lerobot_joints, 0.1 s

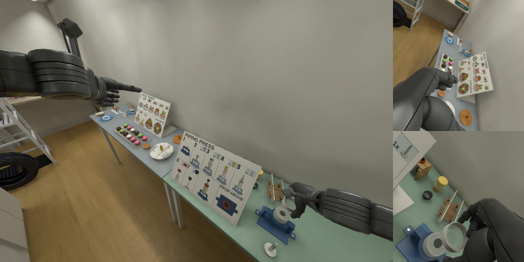R joints 99 81 -120 138 37 -67 86, 352 -316 189, -1 0 -100, 97 -24 -1, 42, tips 15 8 124, 14 86 126, 6 43 74, -10 40 66, -21 39 60. L joints -7 134 23 123 -112 55 -7, 493 301 543, 83 -37 -43, -29 -93 23, 96, tips 15 12 123, 21 -106 124, 4 -106 125, -13 -107 122, -28 -104 102. Torso joints 388. Base. Head 6 36. Camera 77 9 697, 81 9 -58, 11 -99 0
{"right_j1.pos": 99.1, "right_j2.pos": 80.5, "right_j3.pos": -120.4, "right_j4.pos": 137.7, "right_j5.pos": 36.8, "right_j6.pos": -67.5, "right_j7.pos": 85.6, "right_grip.pos": 43, "right_thumb_x.pos": 14.7, "right_thumb_y.pos": 7.9, "right_thumb_z.pos": 124.4, "right_index_x.pos": 14.5, "right_index_y.pos": 85.7, "right_index_z.pos": 125.6, "right_middle_x.pos": 6.3, "right_middle_y.pos": 43.3, "right_middle_z.pos": 73.7, "right_ring_x.pos": -9.8, "right_ring_y.pos": 40.2, "right_ring_z.pos": 66.0, "right_little_x.pos": -21.0, "right_little_y.pos": 38.8, "right_little_z.pos": 59.7, "left_j1.pos": -7.4, "left_j2.pos": 133.7, "left_j3.pos": 23.1, "left_j4.pos": 123.4, "left_j5.pos": -111.5, "left_j6.pos": 55.2, "left_j7.pos": -7.4, "left_grip.pos": 100, "left_thumb_x.pos": 15.0, "left_thumb_y.pos": 12.0, "left_thumb_z.pos": 123.1, "left_index_x.pos": 21.1, "left_index_y.pos": -105.6, "left_index_z.pos": 124.2, "left_middle_x.pos": 3.9, "left_middle_y.pos": -106.2, "left_middle_z.pos": 125.3, "left_ring_x.pos": -12.6, "left_ring_y.pos": -106.9, "left_ring_z.pos": 121.5, "left_little_x.pos": -28.1, "left_little_y.pos": -104.4, "left_little_z.pos": 102.2, "t1.pos": 388.2, "forward.pos": 0.0, "left.pos": 0.0, "turn_left.pos": 0.0, "pan.pos": 6.4, "tilt.pos": 35.7}

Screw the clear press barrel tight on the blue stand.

{"right_j1.pos": 100.0, "right_j2.pos": 88.3, "right_j3.pos": -119.6, "right_j4.pos": 133.3, "right_j5.pos": 48.1, "right_j6.pos": -48.0, "right_j7.pos": 50.7, "right_grip.pos": 44, "right_thumb_x.pos": 15.0, "right_thumb_y.pos": 8.7, "right_thumb_z.pos": 124.4, "right_index_x.pos": 14.5, "right_index_y.pos": 85.5, "right_index_z.pos": 125.6, "right_middle_x.pos": 6.3, "right_middle_y.pos": 43.3, "right_middle_z.pos": 73.8, "right_ring_x.pos": -9.8, "right_ring_y.pos": 40.3, "right_ring_z.pos": 65.9, "right_little_x.pos": -20.6, "right_little_y.pos": 38.7, "right_little_z.pos": 59.8, "left_j1.pos": -7.4, "left_j2.pos": 133.8, "left_j3.pos": 23.2, "left_j4.pos": 123.3, "left_j5.pos": -111.5, "left_j6.pos": 55.2, "left_j7.pos": -7.4, "left_grip.pos": 100, "left_thumb_x.pos": 15.0, "left_thumb_y.pos": 11.9, "left_thumb_z.pos": 123.1, "left_index_x.pos": 21.1, "left_index_y.pos": -105.6, "left_index_z.pos": 124.2, "left_middle_x.pos": 3.9, "left_middle_y.pos": -106.2, "left_middle_z.pos": 125.3, "left_ring_x.pos": -12.6, "left_ring_y.pos": -106.9, "left_ring_z.pos": 121.5, "left_little_x.pos": -28.1, "left_little_y.pos": -104.4, "left_little_z.pos": 102.2, "t1.pos": 388.2, "forward.pos": -0.1, "left.pos": -0.1, "turn_left.pos": 0.0, "pan.pos": 6.4, "tilt.pos": 35.7}
